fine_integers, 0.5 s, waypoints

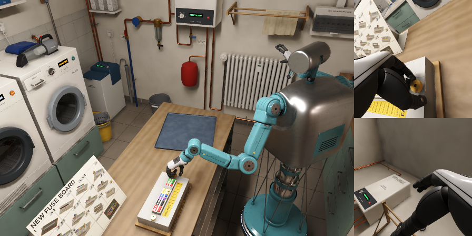R 528 -257 1295, 97 -11 -22, 25 32 91, 96, tips 15 -12 123, 21 106 124, 4 106 125. L 137 722 935, 0 -1 -100, -22 -98 1, 23, tips 15 -20 125, 15 -74 125, 6 -43 74. Base. Camera -770 1082 2014, 75 -32 -58, -41 -91 -3
52839,-25693,129463,11541,14645,7778,9600,1507,-1209,12306,2119,10571,12422,407,10639,12530,13692,72184,93521,31113,-3481,-18,2345,1484,-2001,12474,1532,-7364,12518,597,-4329,7407,0,0,0

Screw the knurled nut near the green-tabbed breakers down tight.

52861,-25697,129436,11543,14647,7780,9600,1500,-1198,12309,2123,10560,12426,403,10630,12534,13762,72659,93510,31195,-3511,3,1427,1496,-2722,12402,1542,-6725,12524,591,-4341,7432,-3,1,2
